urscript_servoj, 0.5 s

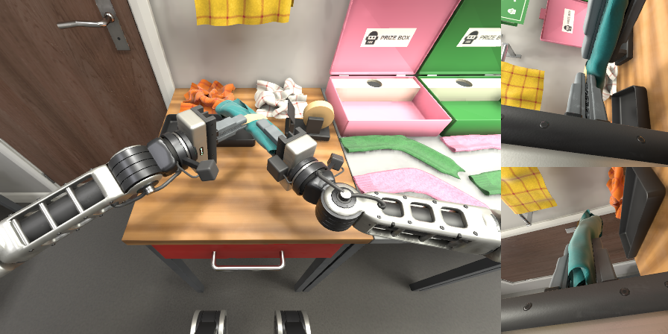R joints 41 44 -81 123 -46 -45 4, 455 -25 935, 84 54 0, 0 0 -100, 22. L joints 25 42 -49 122 -162 21 -63, 462 23 951, 66 -74 -12, -6 10 -99, 2. Torso joints 383. Base. Head 0 52. Camera 115 0 1249, 62 0 -79, 0 -100 0
servoj([0.7089, 0.7627, -1.4086, 2.1409, -0.8020, -0.7799, 0.0702]) # right
rq_move(205) # right
servoj([0.4335, 0.7290, -0.8551, 2.1217, -2.8224, 0.3601, -1.1029]) # left
rq_move(251) # left
set_torso([0.383])
set_base([0.000, 0.000, 0.0000])
set_head([0.0004, 0.9076])

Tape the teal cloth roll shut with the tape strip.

servoj([0.7078, 0.7622, -1.4077, 2.1412, -0.8056, -0.7801, 0.0719]) # right
rq_move(228) # right
servoj([0.3710, 0.6998, -0.8165, 2.0986, -2.8391, 0.2974, -1.1351]) # left
rq_move(255) # left
